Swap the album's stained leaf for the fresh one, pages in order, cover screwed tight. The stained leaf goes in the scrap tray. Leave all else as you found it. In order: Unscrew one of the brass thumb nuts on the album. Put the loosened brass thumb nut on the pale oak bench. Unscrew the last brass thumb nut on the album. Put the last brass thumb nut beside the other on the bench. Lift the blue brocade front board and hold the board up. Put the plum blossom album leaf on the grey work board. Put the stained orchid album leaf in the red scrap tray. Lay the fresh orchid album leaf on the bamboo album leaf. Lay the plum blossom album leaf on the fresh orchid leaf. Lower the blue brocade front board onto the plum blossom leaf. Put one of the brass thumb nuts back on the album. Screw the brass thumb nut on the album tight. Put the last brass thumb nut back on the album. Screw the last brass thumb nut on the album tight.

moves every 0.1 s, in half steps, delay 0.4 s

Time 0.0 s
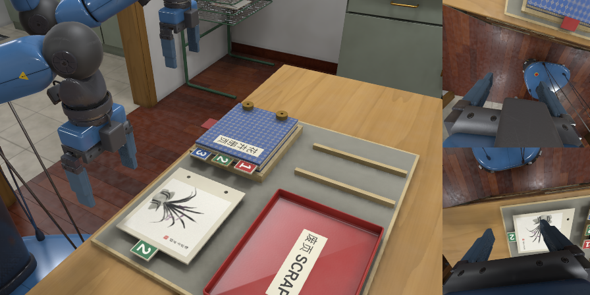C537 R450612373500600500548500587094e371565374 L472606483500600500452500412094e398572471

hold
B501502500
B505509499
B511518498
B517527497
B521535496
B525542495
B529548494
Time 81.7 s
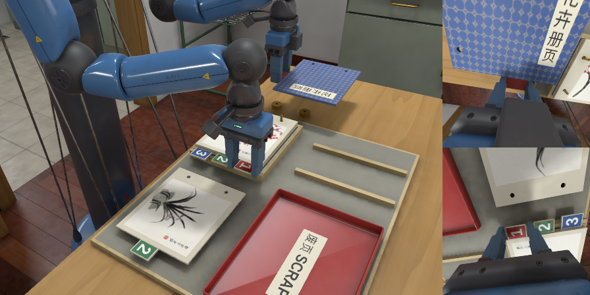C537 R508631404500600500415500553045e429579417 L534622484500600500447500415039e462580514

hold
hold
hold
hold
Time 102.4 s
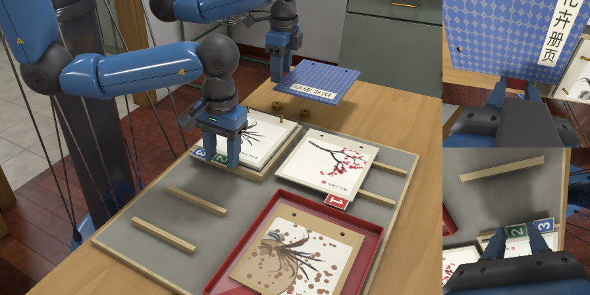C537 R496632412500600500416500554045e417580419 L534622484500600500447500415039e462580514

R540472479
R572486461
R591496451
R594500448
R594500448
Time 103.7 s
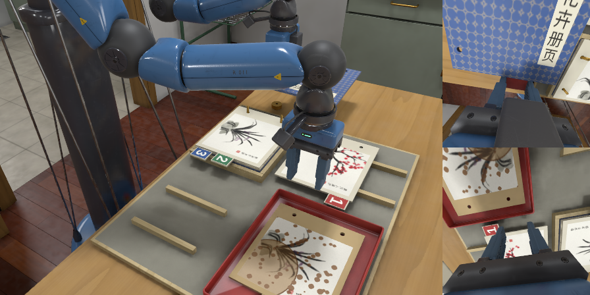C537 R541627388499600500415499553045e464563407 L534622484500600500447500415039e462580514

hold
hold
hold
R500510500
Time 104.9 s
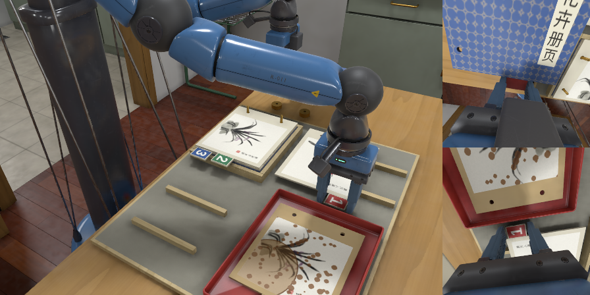C537 R549636383500600500415500553045e476553402 L534622484500600500447500415039e462580514

R500498500500500500460
hold
R500500500500500500490
R499500502500500500490
R498500499500500500490
hold
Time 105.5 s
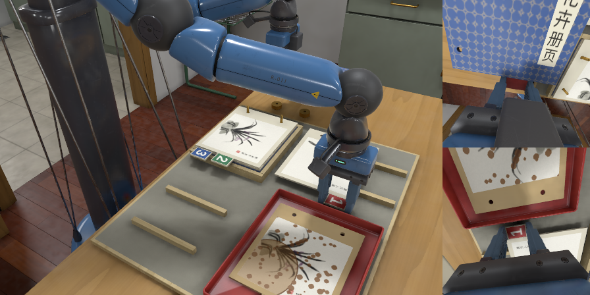C537 R550636383500600500415500553040e476553402 L534622484500600500447500415039e462580514

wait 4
R499482502
R497462501
R489444507
R473438516
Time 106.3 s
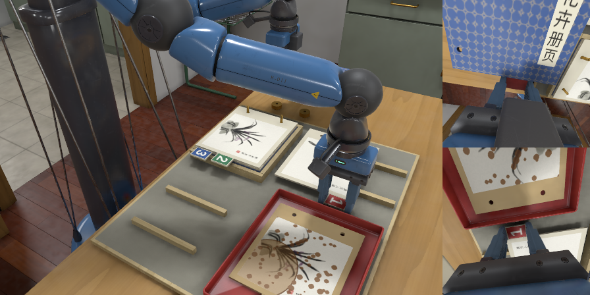C537 R550636383500600500415500553039e476553402 L534622484500600500447500415039e462580514

R441458533
R414486547
R402500551
R402502551
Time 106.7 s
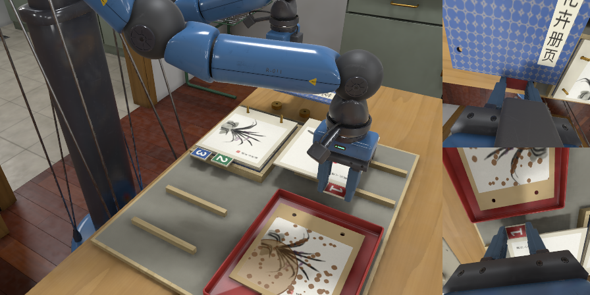C537 R547625384500600500415501553039e469559405 L534622484500600500447500415039e462580514

R401502553
R406502552
R420504543
R439504533
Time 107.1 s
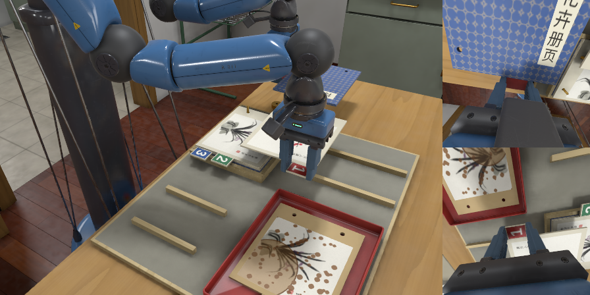C537 R527623395501600500415501553039e449572412 L534622484500600500447500415039e462580514

R465508519
R486512508
hold
R500504500
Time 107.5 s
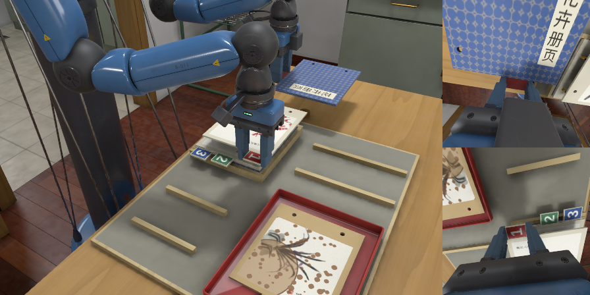C537 R510624404501600499415501553039e432578416 L534622484500600500447500415039e462580514

hold
hold
R500502500
R502506501
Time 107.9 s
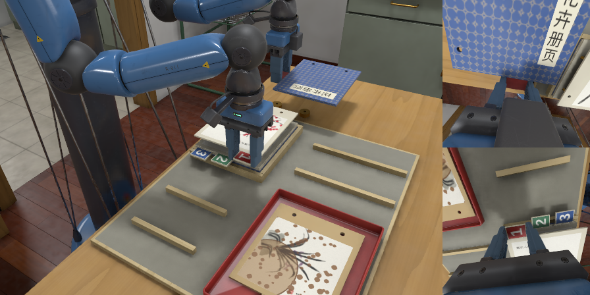C537 R508626405500600500415500553039e430579417 L534622484500600500447500415039e462580514

R502510501
R500512500
R500512500
R500510500
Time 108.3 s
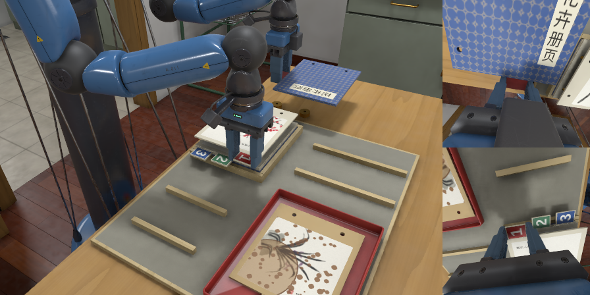C537 R508627405500600500415500553039e430579417 L534622484500600500447500415039e462580514

hold
hold
hold
R500504500
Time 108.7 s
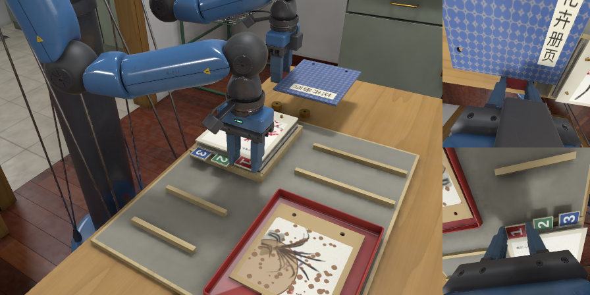C537 R508629405500600500415500553039e430579417 L534622484500600500447500415039e462580514

R500508500
R500508500
R498504499500500500510
R497502501500500500506
hold
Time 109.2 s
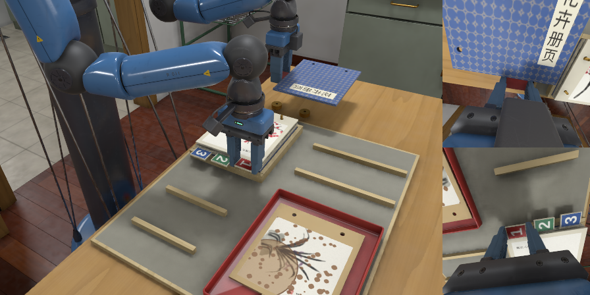C537 R508631405500600500415500553039e430579417 L534622484500600500447500415039e462580514

R500500500
hold
hold
hold
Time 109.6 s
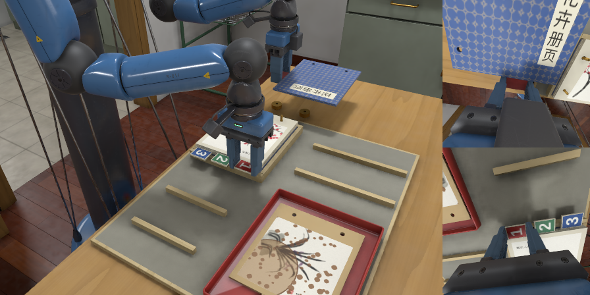C537 R508631405500600500415500553040e429579417 L534622484500600500447500415039e462580514

hold
R500484500 L489500489
R497468497501500498540 L476500478
R477460476500500500540 L456500462
R453464455500500500540 L439502447
R438476438500500500540 L429504439
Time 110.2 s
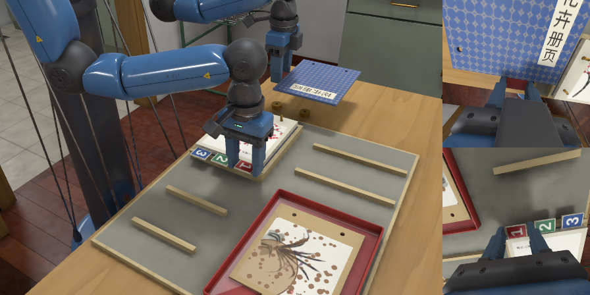C537 R508631405500600500415500553045e430579417 L534622484500600500447500415039e462580514

R430488429500500500536 L426504436
R427494426 L428502435
R430494425 L427504437
R431494427 L426504436
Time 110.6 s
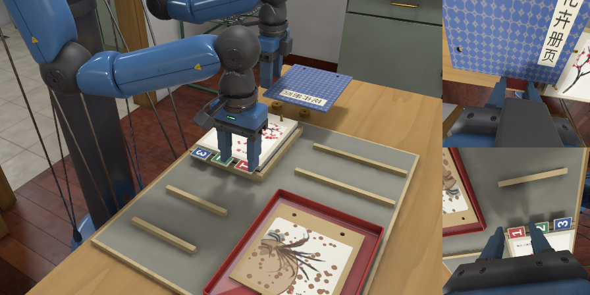C537 R502623398501600500415501553065e424580416 L524623475500600501447501415039e459579520

R435496433 L426504436
R449498447 L428504435
R468498465 L431504438
R485498484 L444504449
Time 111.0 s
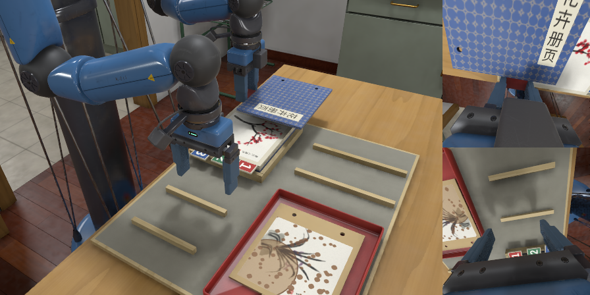C537 R486622382501600501415501553094e416580418 L507624461500600501447501415039e462579524

L460504464
R500500500 L480506480
L494510493
hold
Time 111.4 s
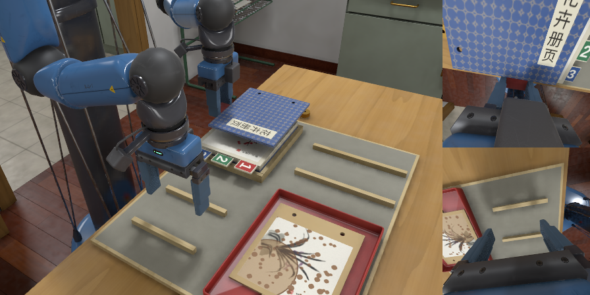C537 R477621372501600500415501553094e414580418 L492625447500600501447501415039e467580521

L500500500501500498500
hold
hold
L499504502
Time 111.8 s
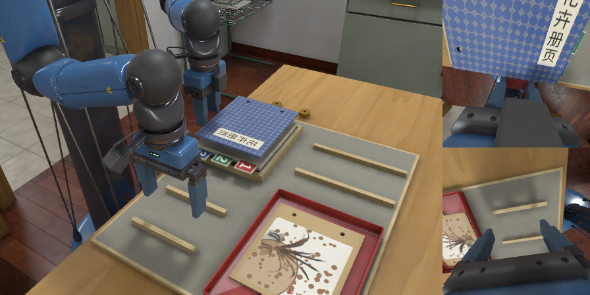C537 R477621371501600500415501553094e414580418 L488627443500600500447500415039e468580520

L499508502
L499512502
L500512500
L500512500
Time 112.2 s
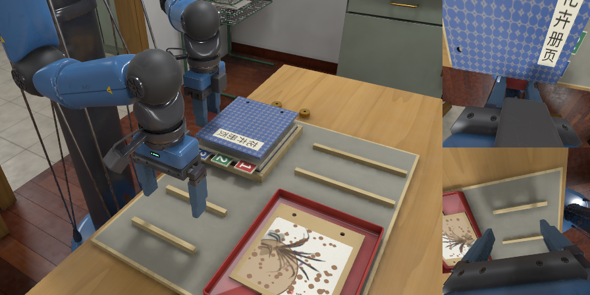C537 R477621371501600500415501553094e414580418 L488627443500600501447501415039e468580520

L500510500
hold
hold
hold
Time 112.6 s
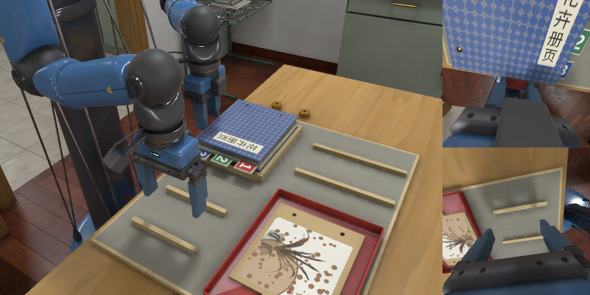C537 R477621371501600500415501553094e414580418 L488630444500600501447501415039e468580520

L500500500
hold
L500502500
L500502500500500500513
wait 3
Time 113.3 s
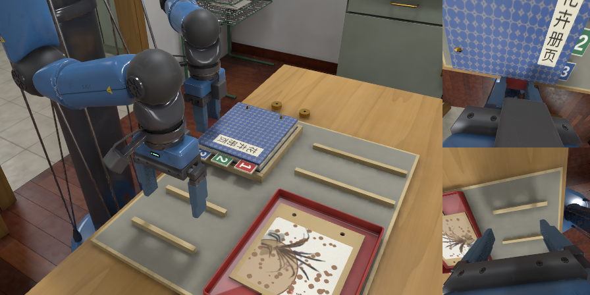C537 R477621371501600500415501553094e414580418 L488631444500600501447501415039e468580520

hold
L500500500
hold
hold
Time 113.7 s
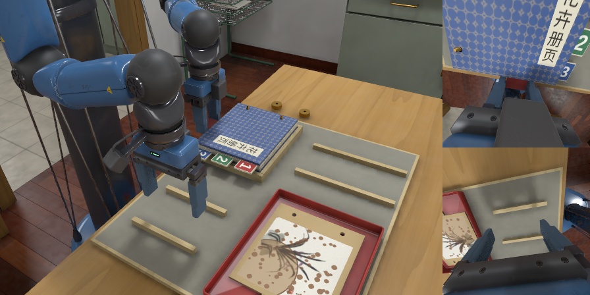C537 R477621371501600500415501553094e414580418 L488631444500600500447500415052e468580521

L500484500500492500500
L503468503500480500494
L517456513500462500500
L533452525500446500500
L556468544500440500500
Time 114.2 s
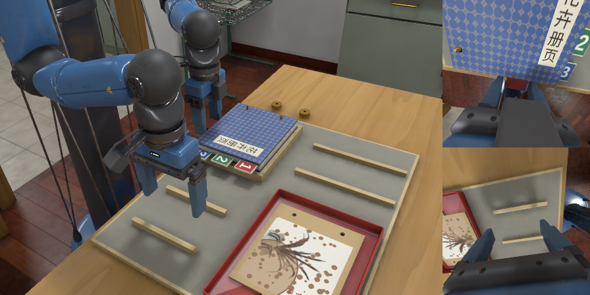C537 R477621371501600500415501553094e414580418 L488630444500600501449501414052e468580520

L573490557500442500500
L579502563500442500500
L581504564500442500500
L581502562501442498500
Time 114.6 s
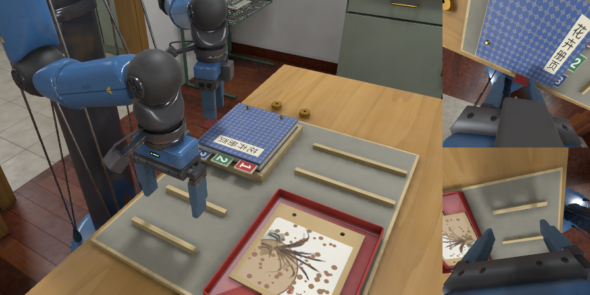C537 R477621371501600500415501553094e414580418 L496621449500600500483500401046e466579522

L581502562501442498500
L581504562501442498500
L580508562501440498500
L565530550501438498500
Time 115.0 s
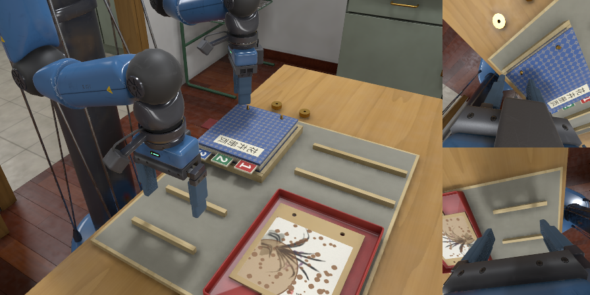C537 R477621372501600500415501553094e414580418 L513622463499600500527500404046e461579521

L547552535503440499500
L525554518503454499500
L509540505501472498500
L500520500501488498500
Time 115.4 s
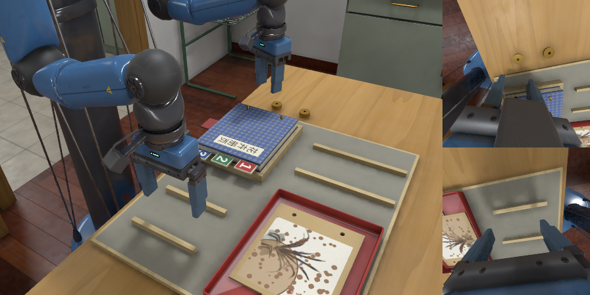C537 R477621371501600500415501553094e414580418 L529625476500600499567500426046e461580516

L498506499
L500500500500500500500
L500500500
L500502500
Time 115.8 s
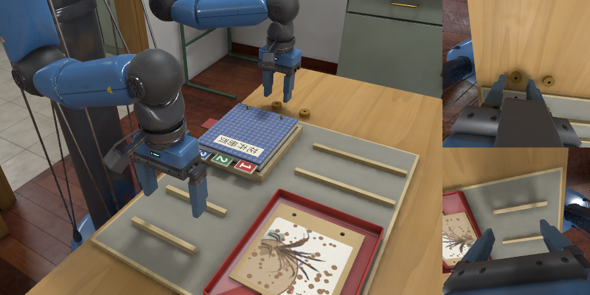C537 R477621371501600500415501553094e414580418 L532633478500600500583500444046e462580515

L500514500
L499526502
L499528502
L500524500
L500516500
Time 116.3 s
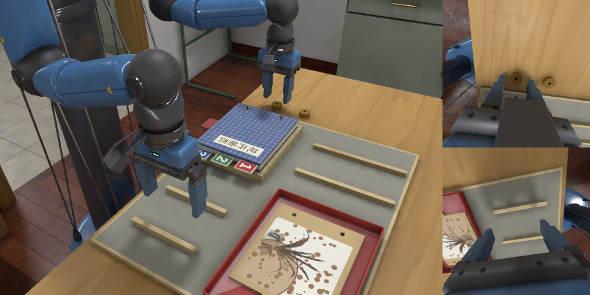C537 R477621371501600500415501553094e414580418 L532634478500600500583500444046e462580515

L500506500
hold
L500500500500500500473
hold
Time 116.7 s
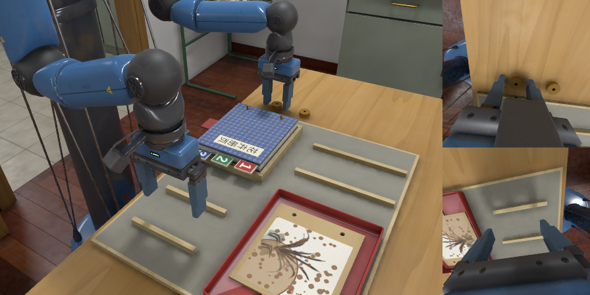C537 R477621371501600500415501553094e414580418 L532640478500600500583500444046e462580515

hold
hold
hold
hold
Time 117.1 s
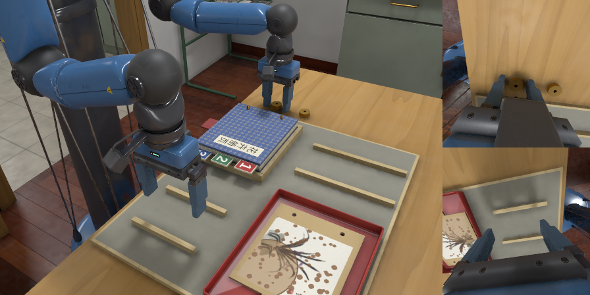C537 R477621371501600500415501553094e414580418 L532640478500600500583500444041e462580515

hold
L500500500500500500493
L500500500500500500504
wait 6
L500484500500490500500
L500464500500476500500
L498436499500458500500
L492418493500440500500
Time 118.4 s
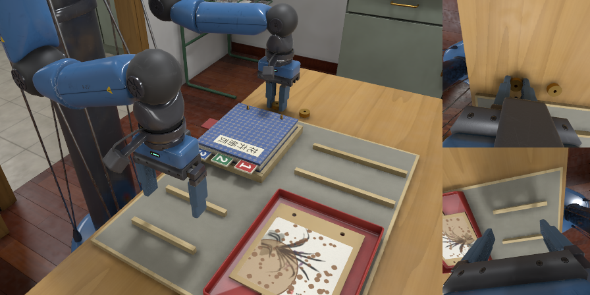C537 R477621371501600500415501553094e414580418 L532640478500600500583500444025e462580515

L469434469500430500500
L444462445500424500500
L431484432500426500500
L430498431497432501500
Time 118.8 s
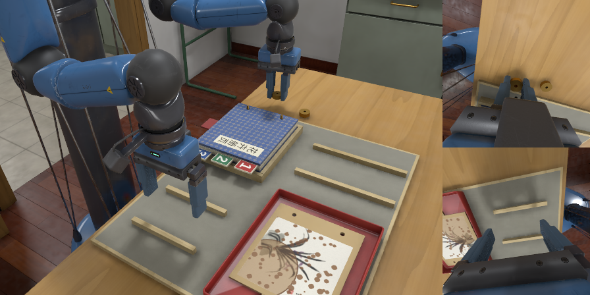C537 R477621371501600500415501553094e414580418 L532628478500600500596500472025e462580515

L441502442497446501500
L457504456499460502500
L476508474499476502500
L489512489
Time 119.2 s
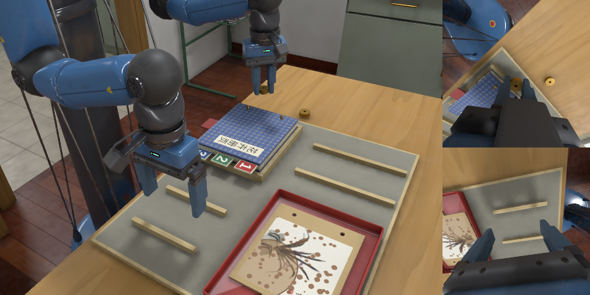C537 R477621371501600500415501553094e414580418 L518623464501600500597499526025e462579519

hold
hold
hold
L501504498
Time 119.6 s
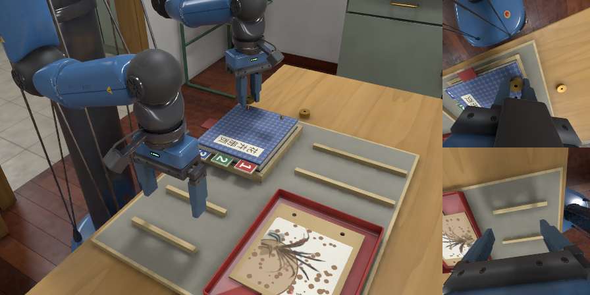C537 R477621371501600500415501553094e414580418 L512624458500600500589500545025e463579520

L501508498
L501510498
L500510500
L500506500
hold
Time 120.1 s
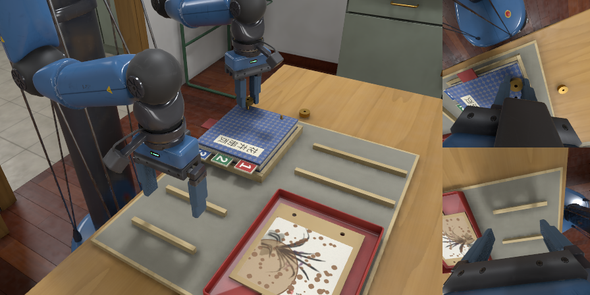C537 R477621371501600500415501553094e414580418 L512625458500600500590500544025e463579520

hold
L500502500500550500500
L500502500501600498500
L500502500500618500500
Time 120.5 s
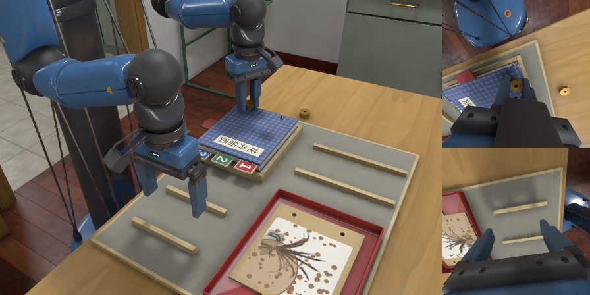C537 R477621372501600500415501553094e414580418 L512627458500600500590500544025e463579520

L500502500500620500500
L500502500500620500500
L500502500500620500500
L500502500500620500500
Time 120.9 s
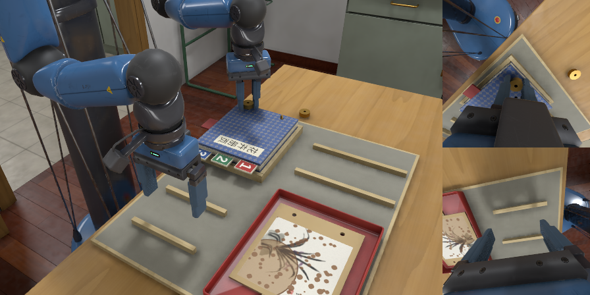C537 R477621372501600500415501553094e414580418 L512627458500600500599500488025e463579520

L500502500500620500500
L500502500500620500500
L500502500500618500500
L499502502500618500500
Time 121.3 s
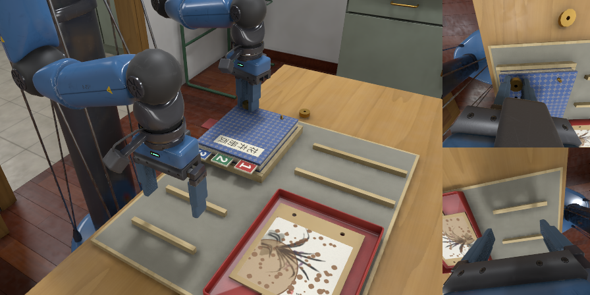C537 R477621371501600500415501553094e414580418 L512627458500600500552500415025e463579520

L499502502500620500500
L499502502500620500500
L499502502501620498500
L499502502501620498500
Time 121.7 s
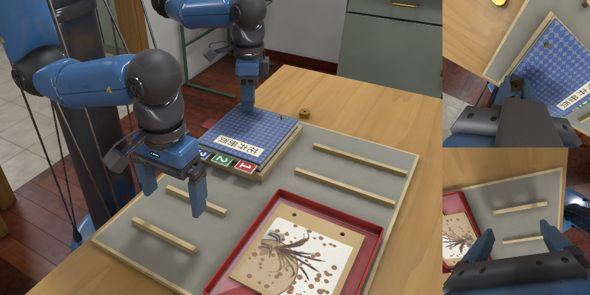C537 R477621371501600500415501553094e414580418 L512627458500600500466500406025e463579520

L499502502500620500500
L499502502500620500500
L499502502501620498500
L499502502501618498500
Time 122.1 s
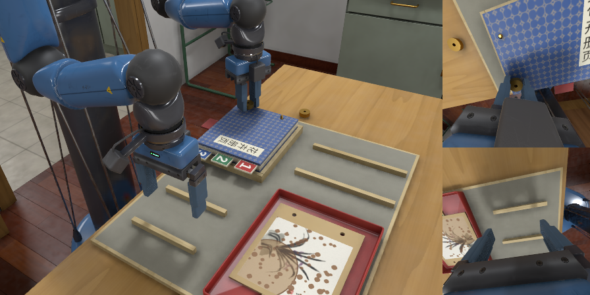C537 R477621371501600500415501553094e414580418 L512627458500600500405500468025e463579520

L499502502500618500500
L499502502500620500500
L499502502501620498500
L499502502501618498500
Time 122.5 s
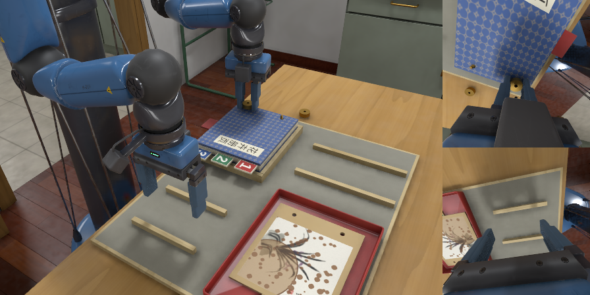C537 R477621371501600500415501553094e414580418 L512627458500600500416500554025e463579520

L500502500500620500500
L500500500500620500500
L500500500501610498500
L500500500500568500500
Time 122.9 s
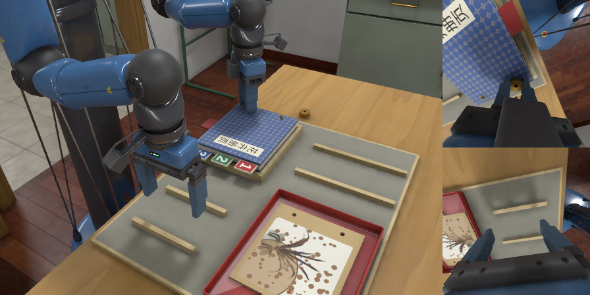C537 R477621371501600500415501553094e414580418 L512627458500600500490500599025e463579520

L500500500500524500500
hold
hold
L500500500500500500512
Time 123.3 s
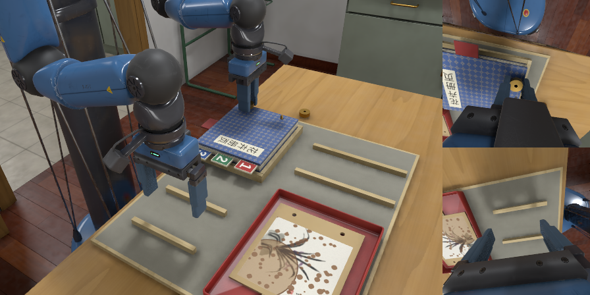C537 R477621372501600500415501553094e414580418 L512627458500600500559500580025e463579520

hold
hold
hold
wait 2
L500500500500476500500
